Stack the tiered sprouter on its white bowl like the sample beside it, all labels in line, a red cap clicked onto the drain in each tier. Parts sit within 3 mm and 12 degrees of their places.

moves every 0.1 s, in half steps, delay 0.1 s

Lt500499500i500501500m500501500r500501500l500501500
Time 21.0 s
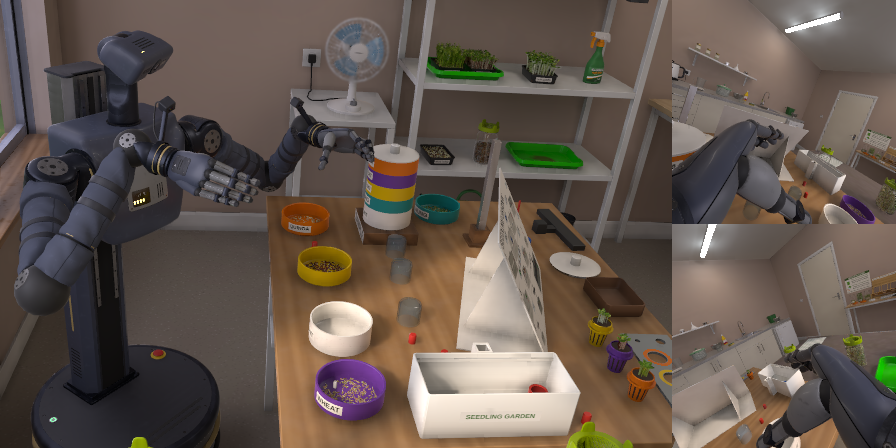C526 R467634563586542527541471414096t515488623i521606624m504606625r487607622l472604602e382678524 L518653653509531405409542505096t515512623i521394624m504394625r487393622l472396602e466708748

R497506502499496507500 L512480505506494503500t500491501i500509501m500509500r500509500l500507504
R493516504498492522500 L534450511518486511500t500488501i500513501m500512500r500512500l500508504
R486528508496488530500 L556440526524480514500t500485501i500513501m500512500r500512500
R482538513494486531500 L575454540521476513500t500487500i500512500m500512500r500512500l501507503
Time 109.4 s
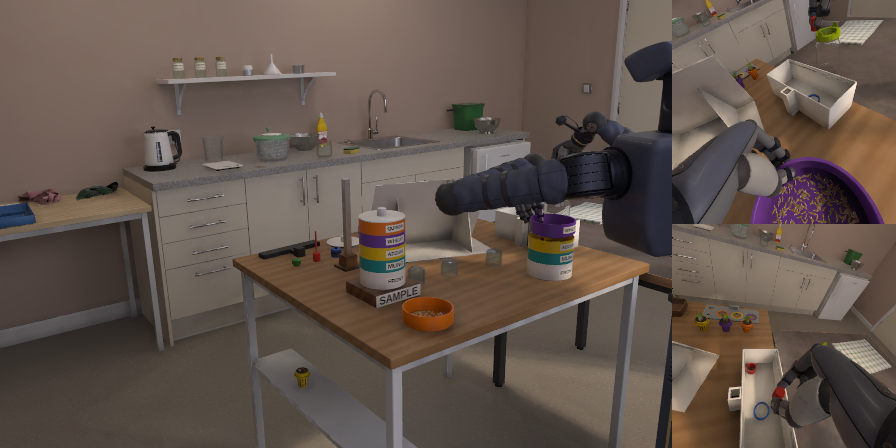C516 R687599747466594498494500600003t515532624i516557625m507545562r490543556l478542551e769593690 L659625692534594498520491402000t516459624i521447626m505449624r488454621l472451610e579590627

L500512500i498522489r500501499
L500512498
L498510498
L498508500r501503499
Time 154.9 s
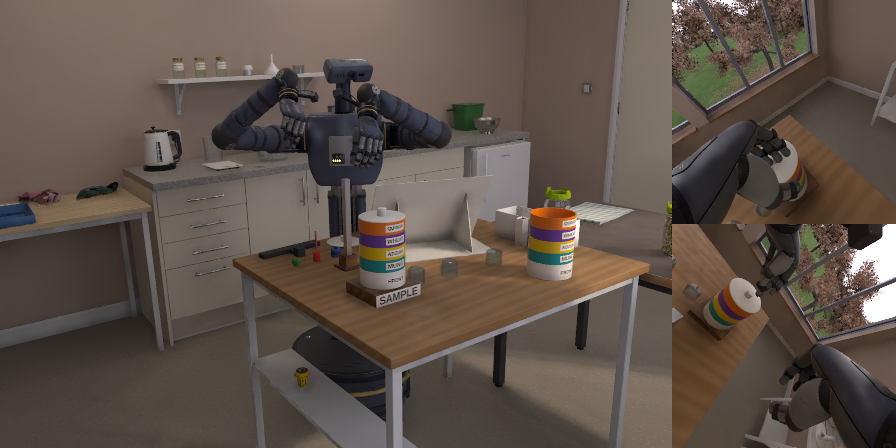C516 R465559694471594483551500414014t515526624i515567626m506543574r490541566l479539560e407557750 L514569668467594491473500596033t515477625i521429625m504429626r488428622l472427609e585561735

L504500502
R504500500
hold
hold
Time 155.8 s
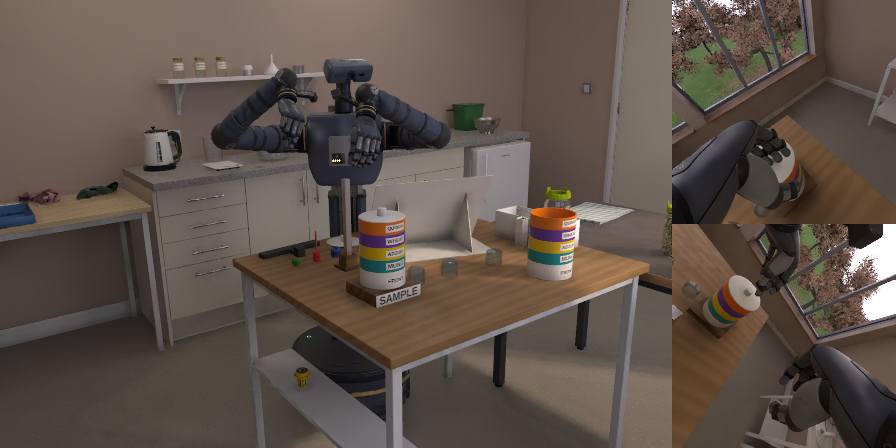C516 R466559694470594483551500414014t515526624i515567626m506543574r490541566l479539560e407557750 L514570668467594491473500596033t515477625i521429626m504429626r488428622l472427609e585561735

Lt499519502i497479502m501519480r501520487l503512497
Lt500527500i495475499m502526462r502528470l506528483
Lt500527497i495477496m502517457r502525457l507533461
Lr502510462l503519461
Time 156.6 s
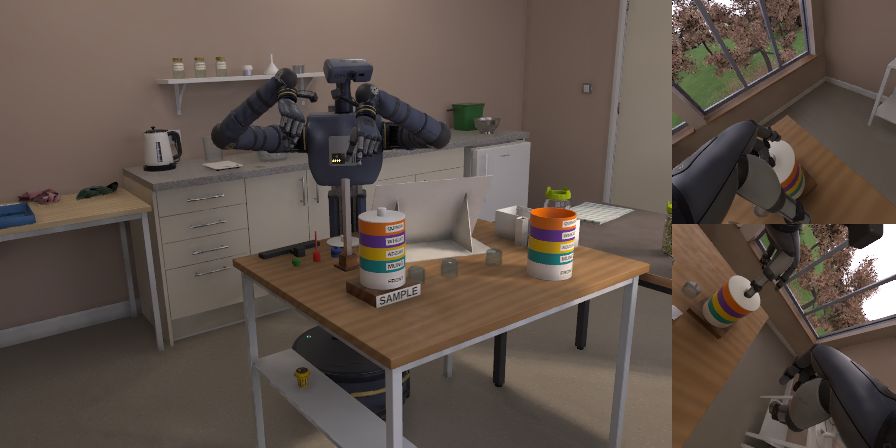C516 R466559694470594483551500414014t515526624i515567626m506543574r490541566l479539560e407557750 L514569668467594491473500596072t515512623i515395624m506456575r490460570l479462563e585561735

Rt500493501i500510501m499502507 Lr500500498
Rt500479502i503523502m498511532 Lr500500498
Rt500470500i506531499m498540547 Ll500500499
Rt500471497i505523498m500552539
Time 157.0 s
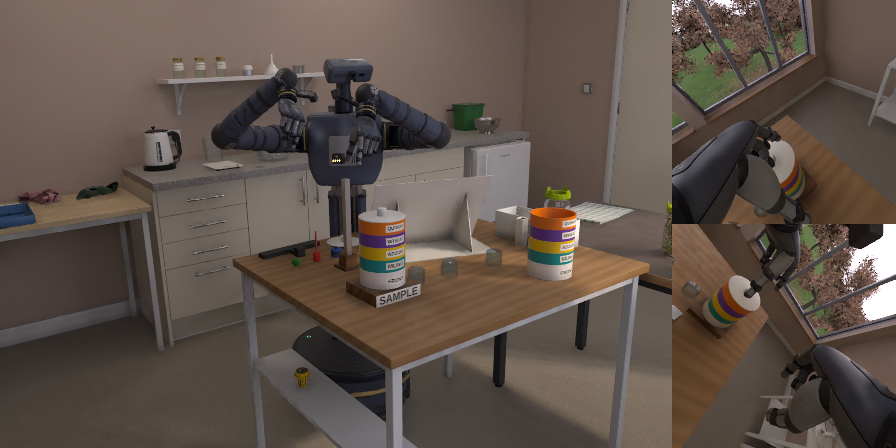C516 R466559694470594483551500414051t515507626i518590627m504556609r490541566l479539560e407557750 L514569668467594491473500596072t515512623i515395624m506456575r490460567l480462561e585561735

Rt500481497i506515497m502547517 Lr500499499l500499499
Rm502527502
Ri502503499m501512499 Ll500499499
hold
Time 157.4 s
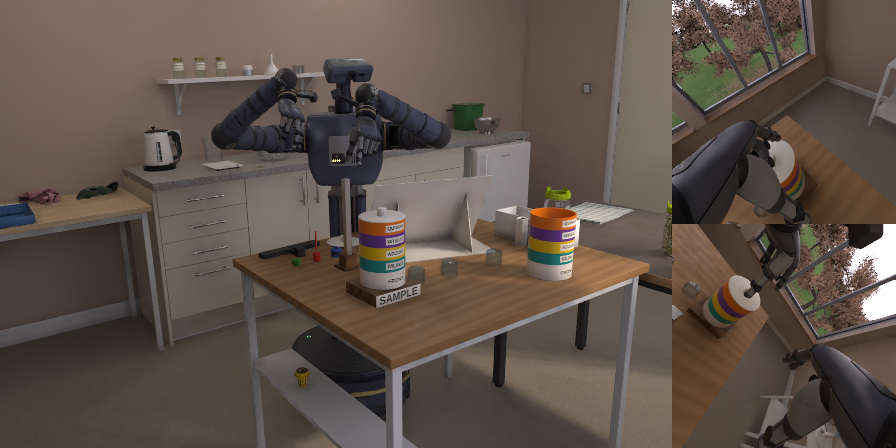C516 R466559694470594483551500414096t515488623i524605625m506605625r490541566l479539560e407557750 L514570668467594491473500596072t515512623i515395624m506456575r490460566l479461560e585561735

hold
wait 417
R502508506500484500500t500506502i500497501m500497500 L545500510502494500500t500498501i500502501
R505518512500470500500t500516502i500489501m500489500 L589498519506490502500t500489501i500510501
R509532520500464500500t500515501i500489500m500488500 L610500532508488504500t500488501i500512501
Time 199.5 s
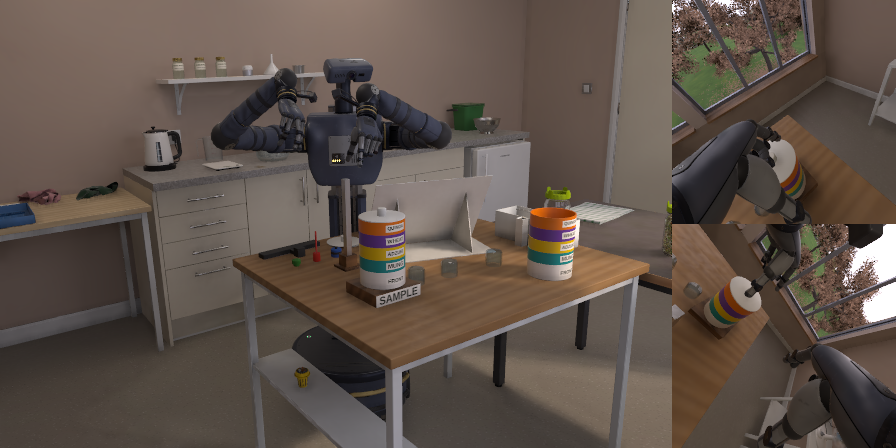C516 R466560694472594480557500418096t515491624i524602625m506604625r490541566l479539560e405560751 L520569669467594491471499596070t515511623i515397624m506456575r490460566l479461560e592562737

R515544527500462500500i500491499m500488500 L606502542508488502500t500487501i500513500
R516556535502462498500t500507499i500491499m500488500 L601502549508486502500i500512500e582508540
R516564541502464498500t500512500i500488500m500488500 L597502553508486502500i500513500
R518570545502464500500t500513500i500487500m500488500 L597504555510486501500t500497498i500513500
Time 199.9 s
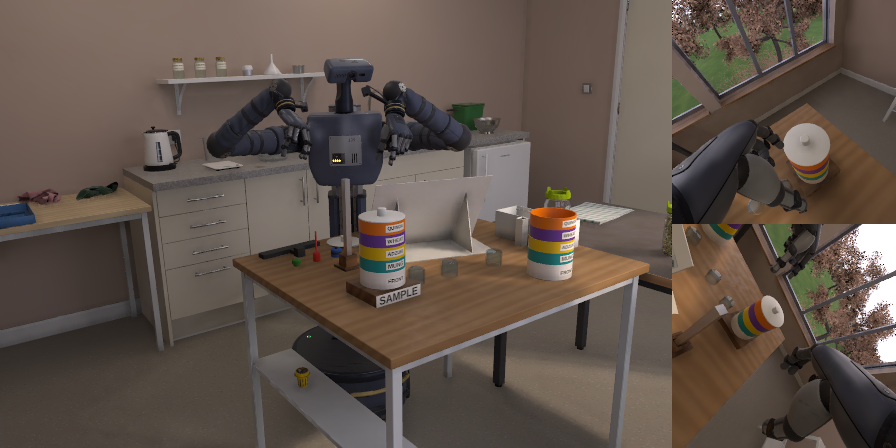C516 R469571700479594474578500437065t515507624i523587625m506587625r490541566l479539560e399569755 L542570678466594492461493592045t515496626i515415625m506456575r490460566l479461560e610565745

R523572547502462500500t500501500i500499500m500499500 L597506557510484503500t500492499i500512500
R529576551502462500500t501504500i500498500m500498500r500500499l500500499 L597506559508482504500t500490500i500505500
R531578554502464498500t500502500i500496500m500495500r500500501l501500500 L597506561508480504500t500489500i500504500
R531580558500464498500i500495500m500495500r500500501 L595506561508480504500t500489500e566504569
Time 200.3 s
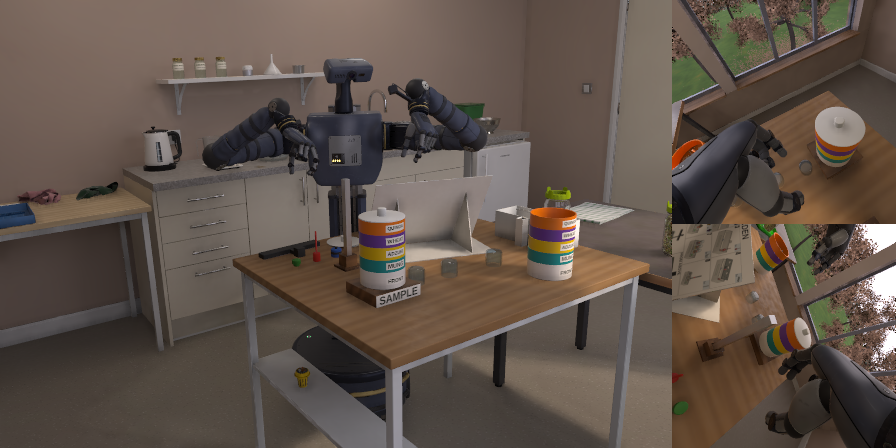C516 R475587711486594470592501461050t515515625i524580625m506580625r490541565l479539559e394580760 L563571691464593493450487586031t515487624i515427625m506457574r490460566l479461560e625568757

R531580560500464500500i500499500m500499500 L594506563508480504500t500501500i500503500
R533578562502462500500t500506499i500498499m500498499r500500499l500500499 L592506565508478504500t501497499i501508499m500500498r500500498l500500499
R536576564502462500500t500502500i500499500m500498500r499500500l499500500e491534521 L592508565508476504500t500499500i500501500m501500500r499500500l499500500
R536576566502464500500t500503500i500498500r500500499 L590510565508474504500t500494499i500503499m500500499r499500500l500500499
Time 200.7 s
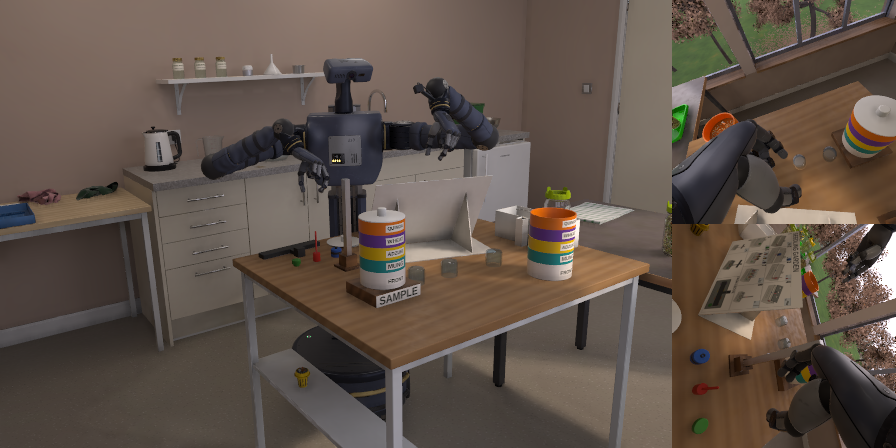C516 R483604724496594467599500488041t515520624i523575625m506576625r490540566l479539559e392588765 L583572704463592492438481576022t515482624i516432625m506457573r490460565l479461559e638569774

R534574568502464500500t500499500i500500501r500500501 L588512567506472504500t499498500i499497500m500500501r500500501l500500501
R534570570502462500500t500499500l501500500 L588512569506470504500t500498500i500501500l501500500
R534566570502462500500 L586512571506468504500t500495499i500505499m500500499r500500499l501500499
R532562572502464500500 L584514572504468504500t500499500i500498500m500500501r500501500l501500500
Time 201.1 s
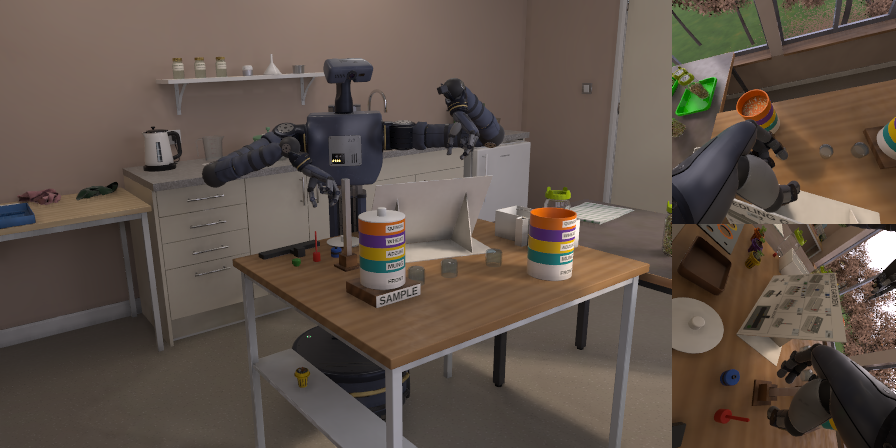C516 R490620739504595468599501516041t515519624i524575626m506575625r490540566l479539560e392597768 L603575719462592488423476560019t515478624i515432625m506457574r490460566l479461559e646569795

R530560572500464500500 L582516574504466504500m500500501r500500501
R528556573500464500500 L580518576504464504500r500500501l500500501
R526550573502462500500 L576520574502462502500
R522544571502462500500 L570522572502462502500e492488607
